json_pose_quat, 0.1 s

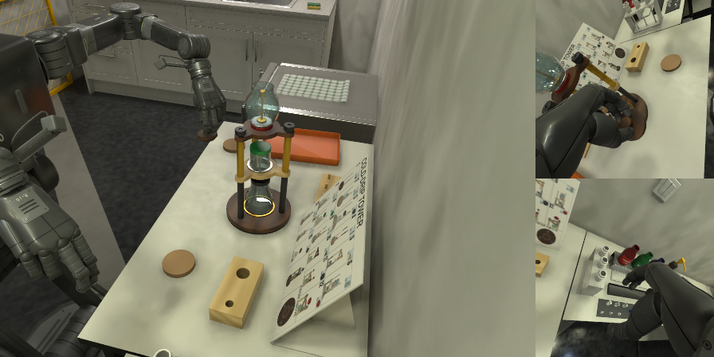R 398 -268 343, 0 0 -100, 94 -34 0, 69, tips 16 5 124, 21 90 125, 4 89 125, -10 40 66, -21 39 60. L 373 334 239, 0 0 -100, -67 74 0, 13, tips 14 -34 125, 23 -63 123, 5 -62 120, -10 -40 66, -21 -39 59. Base. Camera 754 -564 803, -17 78 -61, 97 24 4
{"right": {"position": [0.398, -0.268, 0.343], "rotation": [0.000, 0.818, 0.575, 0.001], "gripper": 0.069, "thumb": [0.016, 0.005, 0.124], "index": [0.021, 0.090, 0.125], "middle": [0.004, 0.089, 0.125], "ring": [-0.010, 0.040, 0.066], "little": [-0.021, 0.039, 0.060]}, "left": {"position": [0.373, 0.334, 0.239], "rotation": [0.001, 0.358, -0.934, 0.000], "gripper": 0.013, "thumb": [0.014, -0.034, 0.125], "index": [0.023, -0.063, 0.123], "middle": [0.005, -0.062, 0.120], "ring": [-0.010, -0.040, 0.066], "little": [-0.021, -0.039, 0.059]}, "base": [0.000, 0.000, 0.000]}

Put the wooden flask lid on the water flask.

{"right": {"rotation": [-0.001, 0.818, 0.575, 0.000], "thumb": [0.015, 0.005, 0.124], "middle": [0.004, 0.089, 0.126]}, "left": {"position": [0.393, 0.330, 0.289], "rotation": [0.004, 0.358, -0.934, 0.001], "gripper": 0.000, "thumb": [0.015, -0.046, 0.122], "index": [0.022, -0.059, 0.122], "middle": [0.004, -0.057, 0.119], "ring": [-0.010, -0.040, 0.067], "little": [-0.022, -0.039, 0.059]}}
